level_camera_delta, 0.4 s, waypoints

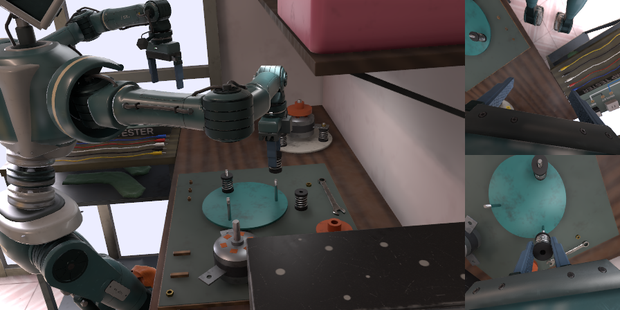R 74 505 1007, 1 100 -1, 30 0 95, 33. L -224 372 1306, 0 100 0, -73 0 68, 110. Base. Camera 1455, -3 44 90, 100 6 0

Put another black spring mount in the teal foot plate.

R500536502500500500488
